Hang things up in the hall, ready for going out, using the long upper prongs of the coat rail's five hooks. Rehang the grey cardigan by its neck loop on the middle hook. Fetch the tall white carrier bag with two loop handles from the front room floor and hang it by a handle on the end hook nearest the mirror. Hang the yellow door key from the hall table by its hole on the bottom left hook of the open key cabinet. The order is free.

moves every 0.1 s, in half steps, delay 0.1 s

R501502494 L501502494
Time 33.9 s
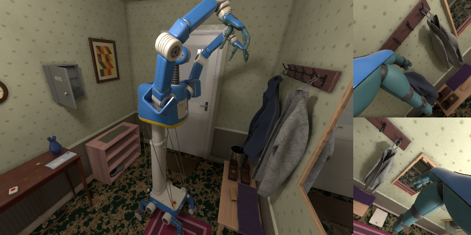C524 R574491446500600500587500451096t515488623i521606624m504606625e494496425 L622509546500600500413500549096t515512623i521394624m504394625e558512601

R501502494 B500495502
B501484508
B502468517
B504454524
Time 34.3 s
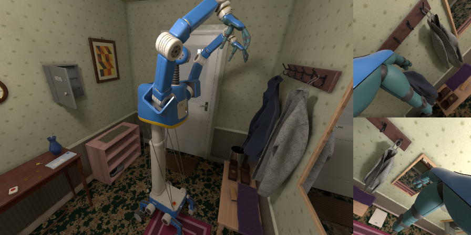C524 R574491446500600499588500452096t515488623i521606624m504606625e494496422 L621509547499600499412500548096t515512623i521394624m504394625e556512599

B504445529
B505441531
B504442530
B504449527
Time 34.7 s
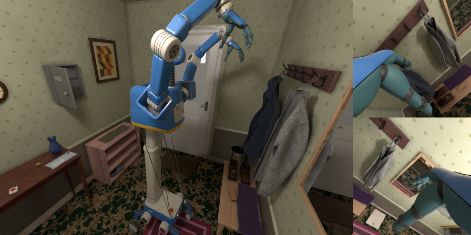C524 R569491430500600500592500460096t515488623i521606624m504606625e491497402 L607509534500600500409500540096t515512623i521394624m504394625e540511583

B503459519
B502475512
hold
hold
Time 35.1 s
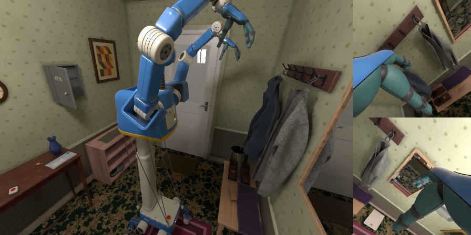C524 R563491413501600502593499465096t515488623i521606624m504606625e495496390 L596507520501600501407500536096t515512623i521394624m504394625e531513572

hold
hold
hold
hold
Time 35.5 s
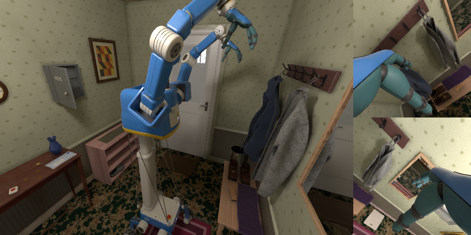C524 R571491426499600499594500465096t515488623i521606624m504606625e497495392 L603510532499600499406500535096t515512623i521394624m504394625e531514573

hold
hold
hold
hold
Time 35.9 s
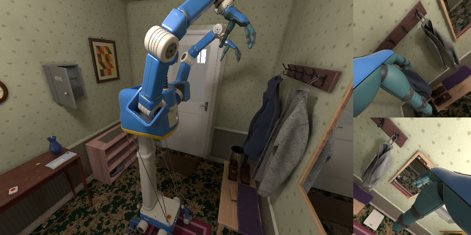C524 R567491419500600500593500464096t515488623i521606624m504606625e495496389 L599508526500600500407500536096t515512623i521394624m504394625e531512571

R511502511 L513506511 B500500500
R510500517
R505502514
R505506508502502500500
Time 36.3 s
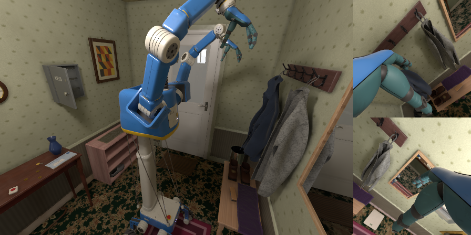C524 R568491420500600500594500465096t515488623i521606624m504606625e495496390 L600509526500600500407500536096t515512623i521394624m504394625e531513572

R504510500504504502500
R508514495506504503500
R510518497506506503500
R512522505508506503500
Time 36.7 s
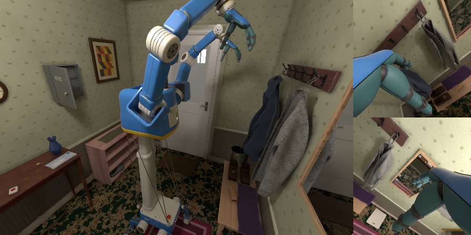C524 R568493422499600503593502462096t515488623i521606624m504606625e496496390 L600509527500600500407500536096t515512623i521394624m504394625e531513572

R513524513508508503500e495502494
R514526519510510503500e499502494
R514530521510510505500e499502494
R512534523511512507500e500502496
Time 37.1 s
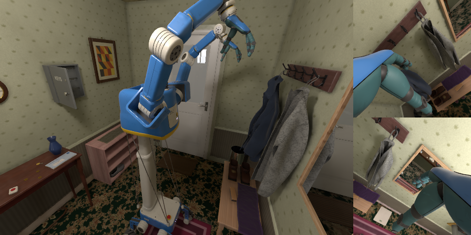C524 R570498425497600509590507457096t515488623i521606624m504606625e499497389 L600509526500600500407500536096t515512623i521394624m504394625e531513572

R512538521513514507500e502502496
R514540523515516507500e501504494
R514542521515516509500e505504494
R512546523515518511500e507506493
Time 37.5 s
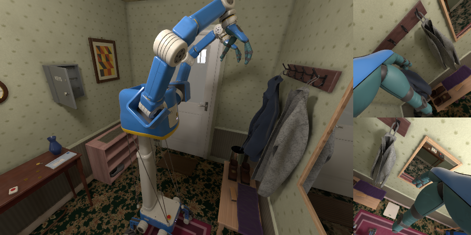C524 R572506431493598518584515449096t515488623i521606624m504606625e502499388 L600509527500600500407500536096t515512623i521394624m504394625e531513572

R510548525515520511500e509508491
R508550527515522511500e509510491
R507552530515522511500e511510491
R505556530515524513500e513512491
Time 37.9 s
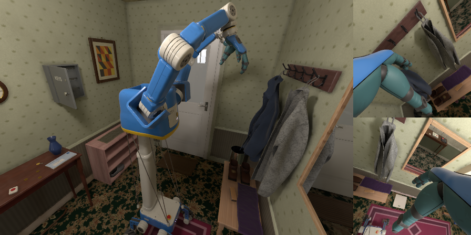C524 R573515438490595530574527439096t515488623i521606624m504606625e508502387 L600509527500600500407500536096t515512623i521394624m504394625e531513572

R502556528515526513500e513514491
R500558526515528515500e515516489
R496558526515530515500e517518488
R492560527514532517500e519518488
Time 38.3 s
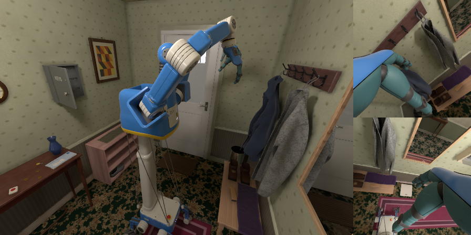C524 R573527445488590542558541430096t515488623i521606624m504606625e514506385 L600509527500600500407500536096t515512623i521394624m504394625e531513572

R490560525512532517500e519520490
R486560525512534517500e521524488
R482560524512536517500e521526488
R478560520510538519500e521528488
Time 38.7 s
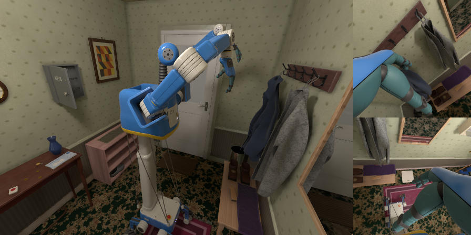C524 R570538452489585552535552422096t515488623i521606624m504606625e521513383 L600509527500600500407500536096t515512623i521394624m504394625e531513572

R475560518508540519500e523530488
R471558515506540520500e523532488
R467556511504540520500e523534488
R462554507502542522500e523538488
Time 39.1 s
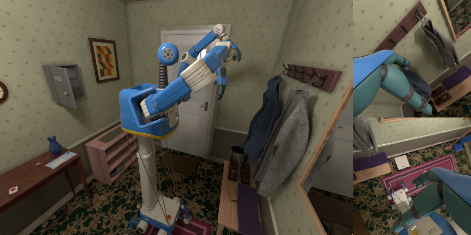C524 R564550456493581559505559419096t515488623i521606624m504606625e527521380 L600509527500600500407500536096t515512623i521394624m504394625e531513572

R460552505500544522500e523540490
R458550502500544520500e523542490
R456548498498544520500e521544490
R453546492494544521500e521546492
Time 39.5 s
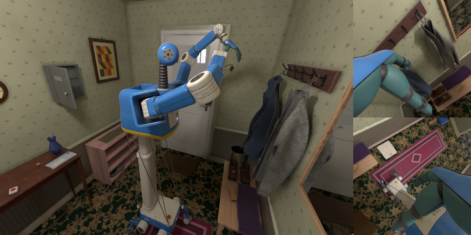C524 R555560458501580560472557423096t515488623i521606624m504606625e533531378 L600509527500600500407500536096t515512623i521394624m504394625e531513572

R451548490490546521500e524550496
R451552490486546521500e526552502
R451558490482544524500e529556508
R449564492476542524500e532556517
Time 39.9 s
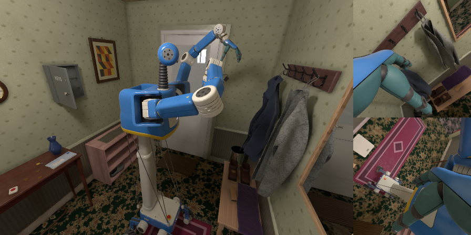C524 R544571456507585551440545433096t515488623i521606624m504606625e539544376 L600509526500600500407500536096t515512623i521394624m504394625e531513572

R447568495470542523500e534558525
R443570495466540521500e537566535
R442564497466538519500e536570541
R438554497469536515500e532574547
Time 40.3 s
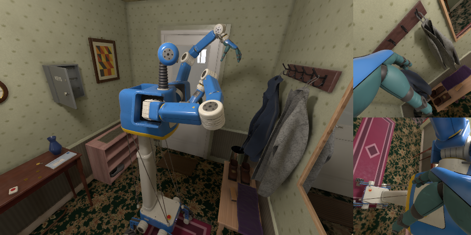C524 R532585455505595530418521447096t515488623i521606624m504606625e545559379 L600509527500600500407500536096t515512623i521394624m504394625e531513572

R442530497485534507500e524586542
R459496496510530497500e513590533
R481472492533526491500e502586522
R499462484545526488500e495578514
